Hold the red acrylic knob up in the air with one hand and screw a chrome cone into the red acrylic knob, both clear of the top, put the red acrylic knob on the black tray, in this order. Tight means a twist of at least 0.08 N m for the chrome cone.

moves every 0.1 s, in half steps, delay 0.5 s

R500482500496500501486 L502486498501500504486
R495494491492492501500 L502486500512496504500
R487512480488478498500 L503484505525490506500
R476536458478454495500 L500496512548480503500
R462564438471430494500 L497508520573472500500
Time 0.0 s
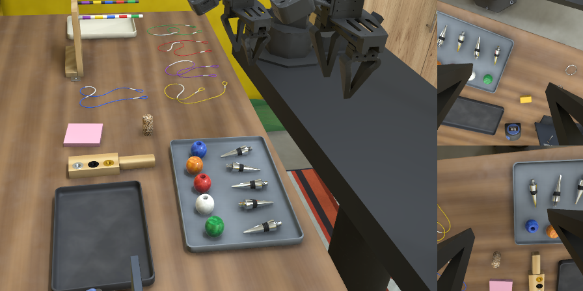C535 R518618499500600501530501405066 L548592428501600499530499405066

R451582416460412496500 L490522529594464495500
R444586399451402503500 L483532536604458493500
R439588390446400513500 L476544539609452487500
R435588386440404522500 L470558540609448483500
R433584386441410532500 L464562537610446481500
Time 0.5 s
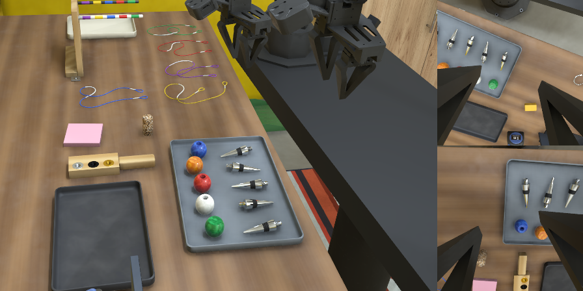C535 R516620495502600495545494411052 L547594429502599512535511407052

R435582390442418538500 L463556533608446481500
R441570403450434539500 L464556529604448480500
R451550420459452535500 L466554527602450480500
R463526444470472526500 L469546520589456482500
R475504464482486516500 L474536512573462484500
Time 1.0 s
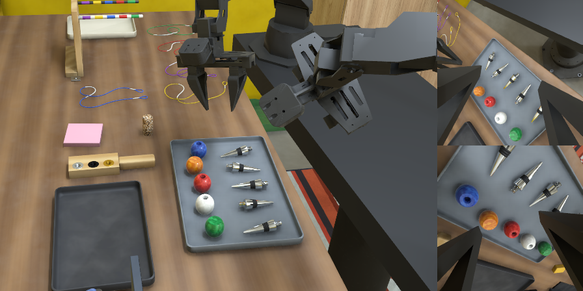C535 R506639477511594468591478465052 L544606437499569572559558444052

L481522505548474489500
L490510503527484494500
L496502501
hold
hold
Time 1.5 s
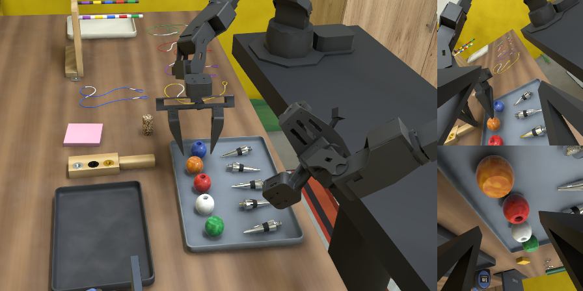C535 R498654462508585448600495508052 L538617443477512597573568509052

R498484486 L500490500504500503500
R505490477495500503500 L498482500503500505500
R513502465 L498478500
R521514454495498505500
R521524450 L498478500501500506500
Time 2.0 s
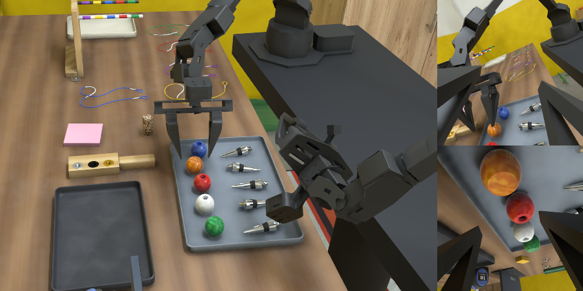C535 R497655461508585447599497510052 L536620444469499595574562525052

R515528452
R508524459495498503500
R503514466
R500502474
L496478499
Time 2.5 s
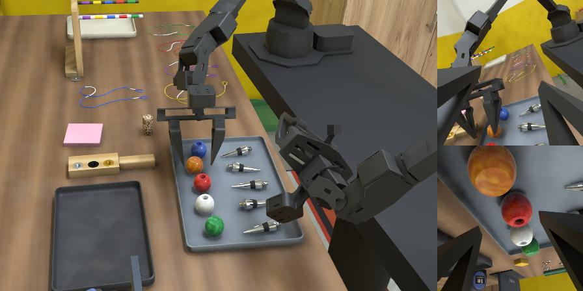C535 R499658458508585447599497510052 L536619444469498595574562526052

hold
hold
R498478488495500503460
R496470487493500503460
R495460489493500503460
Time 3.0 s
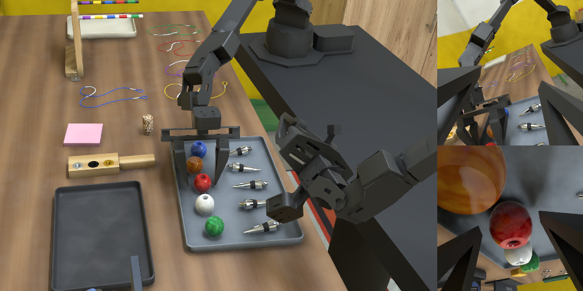C535 R502665453508585448599498511052 L536619444469498595574562525052

R495458489
R495456489
R494440485489500505500
R492426483
R493416491
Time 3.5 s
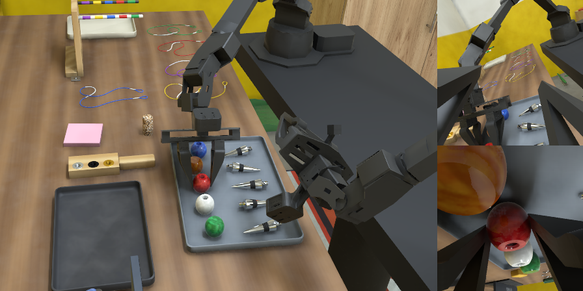C535 R502665453508585448599498511033 L536619444469498595574562525052

R492404499492502503500
R495382505491512495500
R500366512490524482500
R507362507491544464500
R515364496491564446500
R521378491496578431500
R528390490501584421500
R531398492506586416500
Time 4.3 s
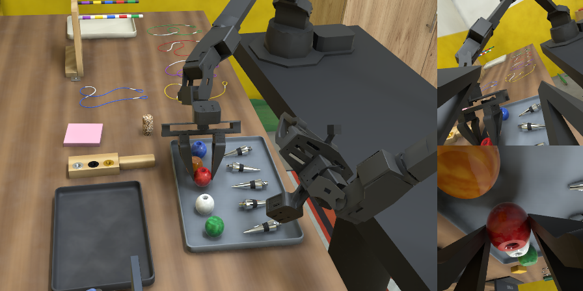C535 R502661454509585449600495508033 L536619444469498595574562525052

R533402495508586414500
R533400497510586415500
R535398497514584413500
R536400499519582412500
R538402499521580410500
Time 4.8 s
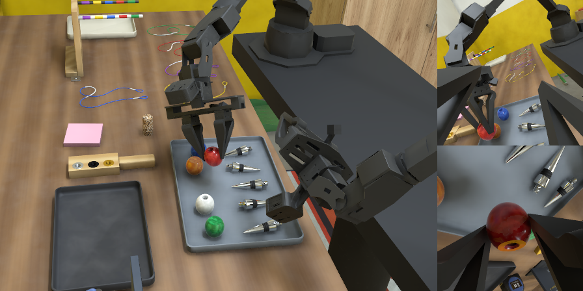C535 R507650455520583447581456462033 L536619444469498595574562525052

R540404500523576410500
R540404500525574409500
R545402498529572409500
R547400499533568408500
R549400499536566406500
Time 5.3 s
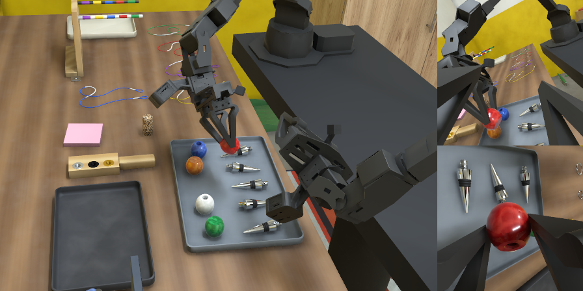C535 R514643456536575444509438422033 L536619444469498595574562525052

R551400499538562404500
R551400499540560405500
R550400501540556405500
R550400501542552405500
R548402501541546407500
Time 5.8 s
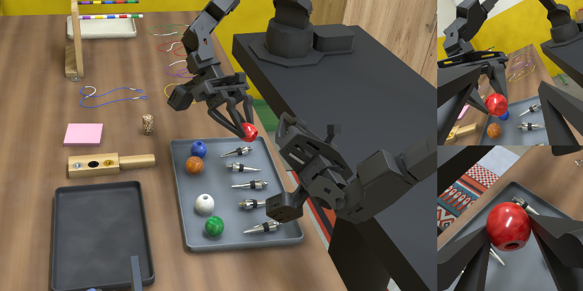C535 R522636456550563441437479425033 L536619444469498595574562525052

R542408502533536422500
R534416501523526441500
R524424501509516465500
hold
hold
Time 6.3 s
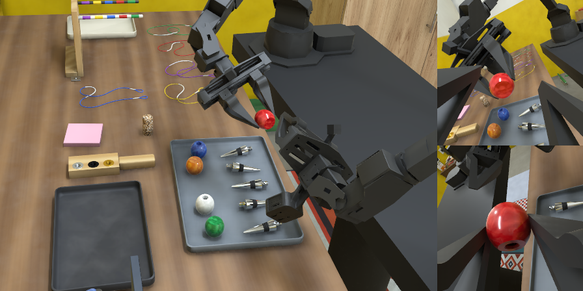C535 R530628456561548437422551463033 L536619444469498595574562525052

hold
R502454500492500501500 L489486508501498504497
R500462498 L481494520501496504500
R498464498 L471498534499492504500
R498464498493500503500 L463504547497492504500
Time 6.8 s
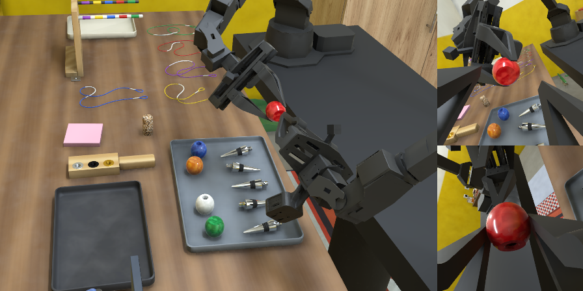C535 R535624456565538435440579486033 L536619444469498595574562525052

L464500555
L465496560499496504500
L472494557500496502500
L477492549502498500500
L483490538
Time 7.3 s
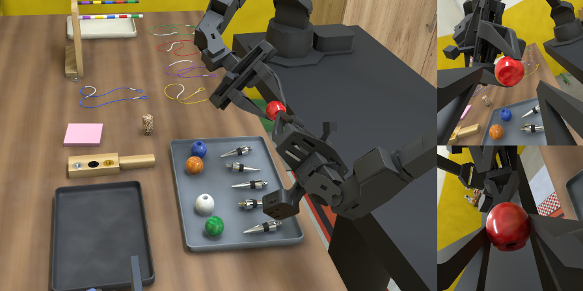C535 R535624456565538434440579486033 L534620446467498594573562527049

L486490526
L490488517
hold
hold
L493488505
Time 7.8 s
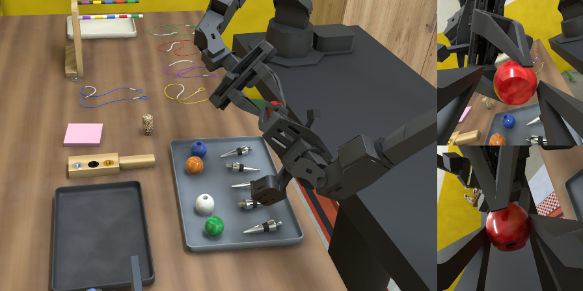C535 R535624456565538435440579487033 L529621456465500594573562528049

L493488505502500502460
L493488503502500502460
L495488503501500504460
R503464496 L494486501501498504490
L494486501501498504490
L494486501501498504490
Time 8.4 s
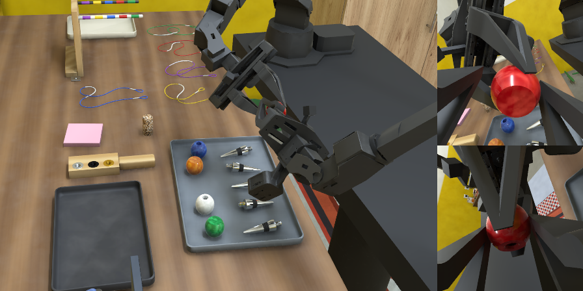C535 R535624456565538435440579487033 L528621458465500594573562528049

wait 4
R503464496492500501516 L496478501503500505500
L498472502
L498470502
L498470502503500507500
hold
R502464500
R494456515493500503500
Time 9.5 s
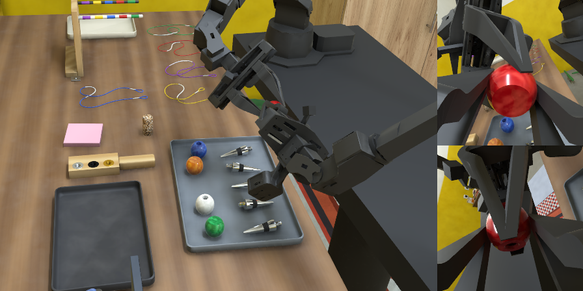C535 R534624456565538435440579487036 L528622459465501594574562527031

R485448534491498505488
R476444555484490516500
R469444562472480528500 L498470502506500501500
R466470552459464549500 L498470502519500466500
R473498537446450565500 L498470502533500426500
R478510527437438576500 L500472502545500393500
R479516517432430581500 L500472502549500380500
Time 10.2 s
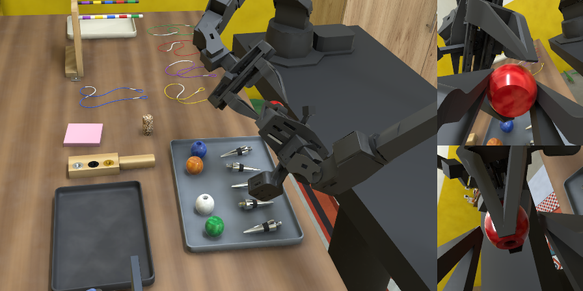C535 R534624457565538435440579487039 L528622459465501594574561527031

R480524515430426579500 L500472502552500376500
R480522513428422579500 L500472500552502376500
R482520512427418574500 L500472500552502376500
R484518512427416572500 L500472500552502374500
R486518512427412571500 L500474500550502374500
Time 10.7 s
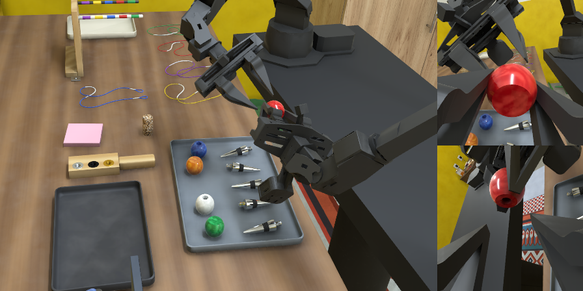C535 R529625466568544441427550453037 L528622459465501594590529534031

R486520512428410567500 L498474500550502376500
R488520512429408563500 L498474500550500376500
R488520512431406561500 L498472500550500376500
R490520513431402557500 L498472500550500376500
R490520513432400555500 L498472500550500374500
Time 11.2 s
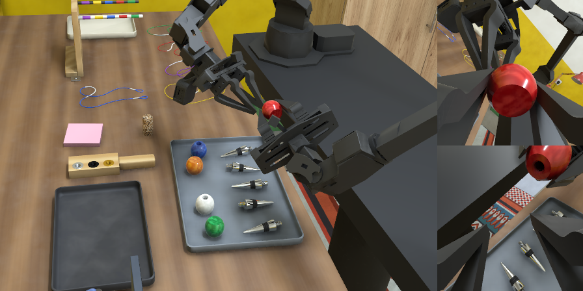C535 R526632469571555455458482411037 L528621459465500594572437527031

R490520511432396549500 L498472500550500374500
R490520511435394547500 L500470500549500382500
R490518511435392543500 L500470502536500416500
R490518513438390540500
R488518512440388536500 L500470500
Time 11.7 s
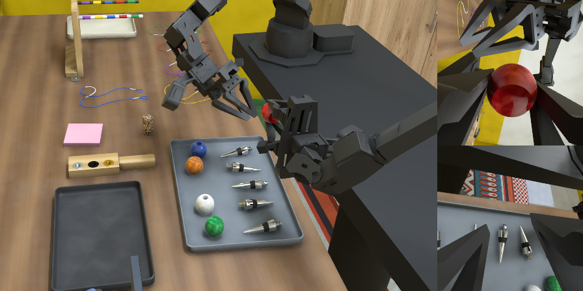C535 R523638473568567470530437428037 L528622459465500594491400497031

R488518514443386532500
R488518514443384528500
R490520515446382525500
R490520517449380521500
R490520517453378520500
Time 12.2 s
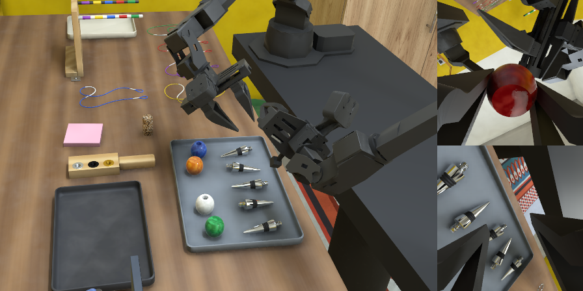C535 R521645476562577486578438502037 L528622459465501594427437473031

R490520517455378516500
R490520515460384512500
R492518513469402508500
R492516511477424507500
R495508505485454504500
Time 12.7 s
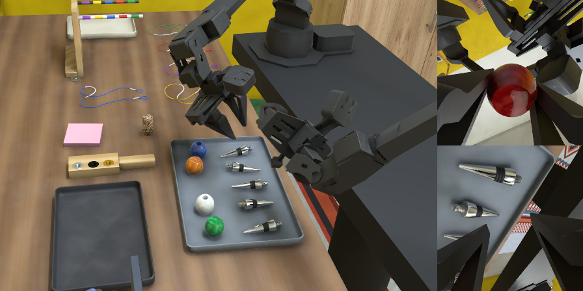C535 R519651480552585501553467578037 L528622459465501594426439473031

hold
hold
hold
R510480499493496503497
R518470499491494505500
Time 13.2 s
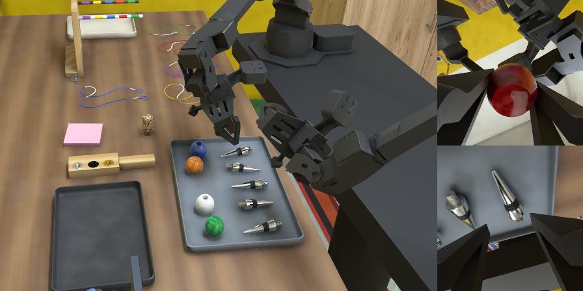C535 R517657484541590514485492599037 L528622459465501594426439473031

R532474501489492507500
R540478500487492508500
R540502502491494505500
R534528505496496501500
R522526501498498500500
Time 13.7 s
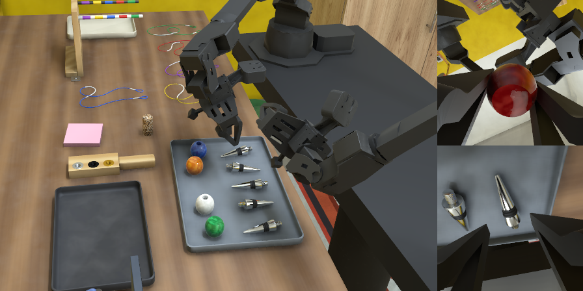C535 R517658484539591515476494597036 L528622459465501594426439473031

R514516500
hold
hold
R505498497
hold
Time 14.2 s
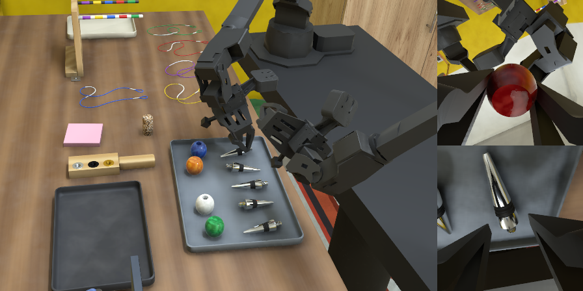C535 R524664487537591516472494596034 L528622459465501594426439473031

R505494497498498500465
R499482492496498501500
R495470489493500503500
R495468489
R496464487492500503500
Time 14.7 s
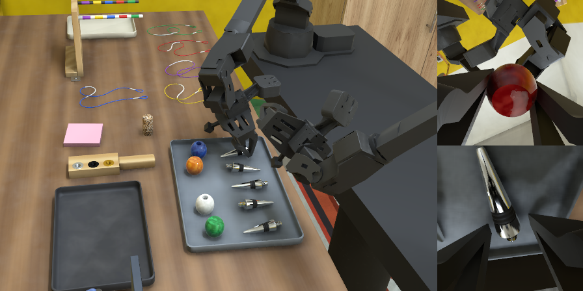C535 R525667487537591516472494596034 L528622459465501594426439473031

R494454485489500505500
R493440481
R492428483
R492414483487502506500
R493392479487514506500
R496372473485530506500
R499362465487558506500
R500358456487584508500
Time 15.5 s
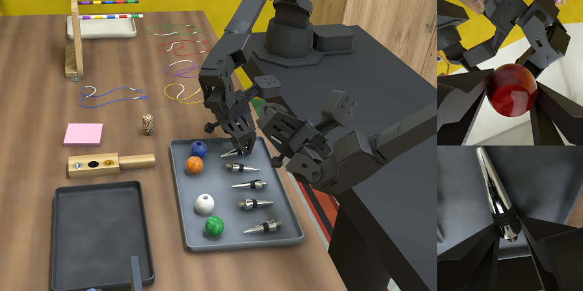C535 R525667487537591517472494596019 L528622459465501594426439473031

R503356448487606508500
R506358444486616510500
R506356444486620510500
R504354444486620512500
R504350442482618512500
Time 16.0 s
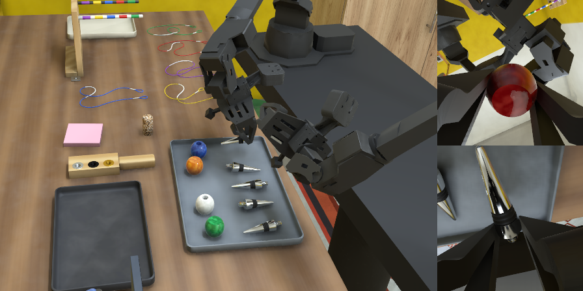C535 R525657486538592512485493599019 L528622459465501594426439473031

R502348444480614511500
R503360452480594509500
R502376460480570509500
R500398472483542508500
hold
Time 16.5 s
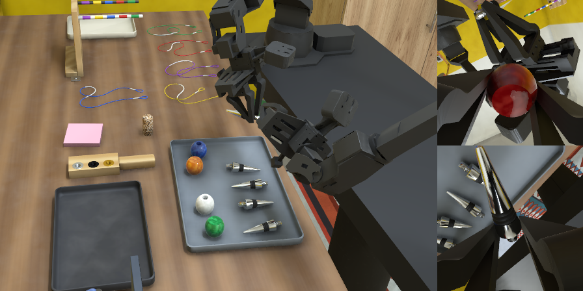C535 R526639476530594485559495580019 L528622459465501594426439473031

hold
hold
R503462492492500503500
R506482487498500502500
R509486479498502502500
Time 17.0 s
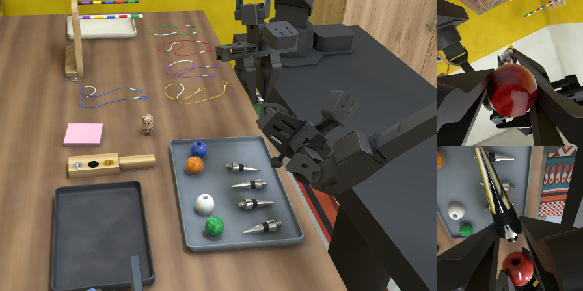C535 R526625469510595470595500531019 L528622459465501594426439473031

R510492471
R510492469498502500500
R508486473
R505482480
hold
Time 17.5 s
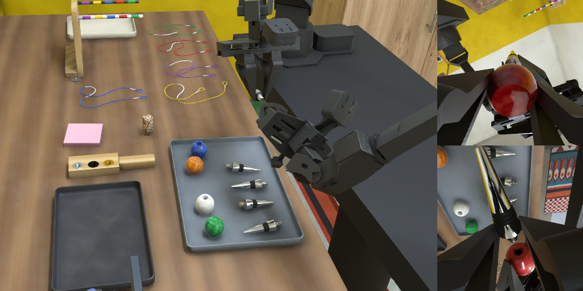C535 R526623468508595469596501528019 L528622459465501594426439473031

hold
hold
R503480490494500501500
R504480486492502501500
R505478482490500501500
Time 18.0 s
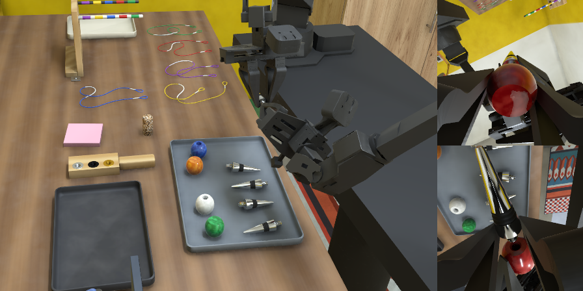C535 R527625464508595470596500526019 L528622459465501594426439473031

R507480479
R507480479492500499500
R509480479
R507480481
R506480483496500501500
R504480486
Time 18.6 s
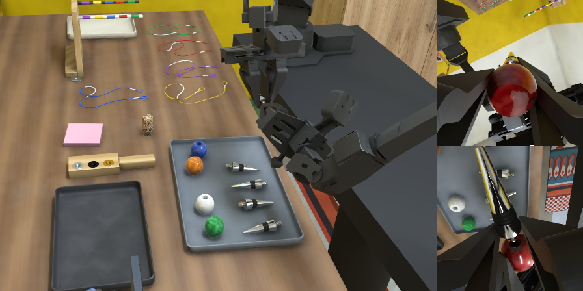C535 R527625463508595469597500526019 L528622459465501594426439473031

R506480487
hold
hold
L503472505
hold
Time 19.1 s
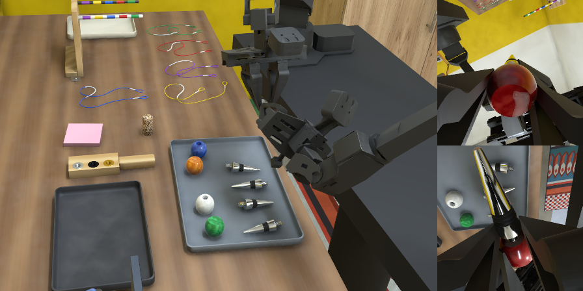C535 R528625460509594468597500526019 L528622458464501593426439472031

L503472505500502514500
L503476505485502550500
L503480507466502594500
R508480489 L503482507453502629500
L503482505449502644500
L503480505447504648500
L501480504447504648500
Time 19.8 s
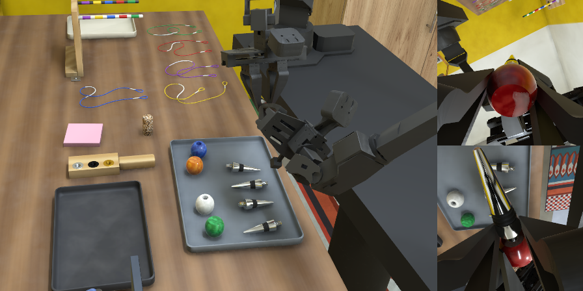C535 R528625460508595469597500526019 L527622458464501593427437473031

L499480504447502646500
L497478504447502648500
L495478503447502648500
L495476503447502648500
L495474503447502648500
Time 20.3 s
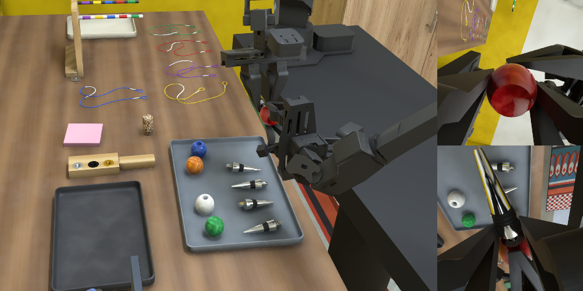C535 R527625460508595469597500525019 L527623458464503593502400504031

L495474503447502648500
L495472503449502648500
L497470504449502648500
L497468504449502648500
L499466504449504648500
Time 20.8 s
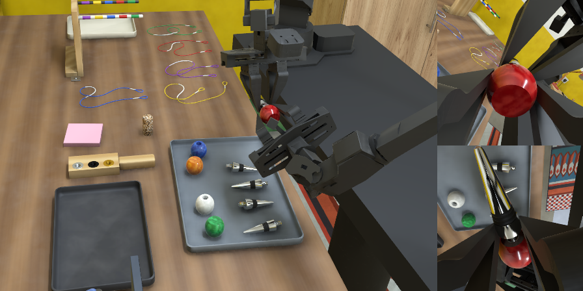C535 R527625460508595469597500525019 L527624458463504593583456535031

L501464506451504649500
L503464507451504649500
L503464507449502648500
L503464507451502649500
L505464507449504648500
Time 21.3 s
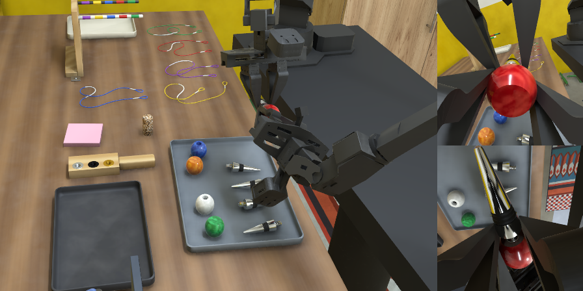C535 R527625460508595469597501526019 L526623457461504592575558530031

L509466507448504650500
L509468507448504650500
L509468507448504650500
L511470508448504650500
L511472510448504650500
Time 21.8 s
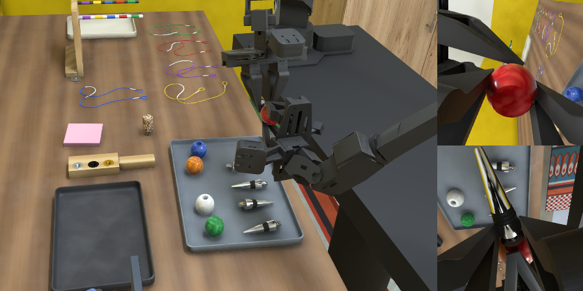C535 R528625460508595469597501526019 L525622457461501592489599494031

R507480493494500499500 L511472510448504650500
L509474509452504641500
L507474507465502604500
L505474507
L503474507494502527500
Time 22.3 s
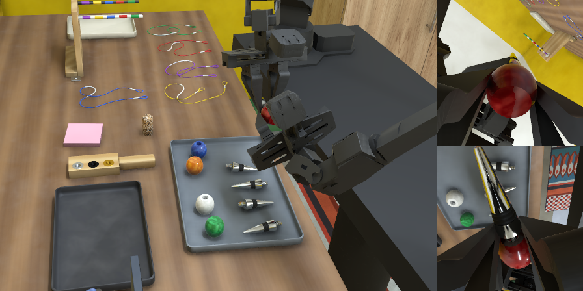C535 R528625460508595469596501526019 L526621458463500593413535465031

hold
hold
R505478493494500499537
hold
hold
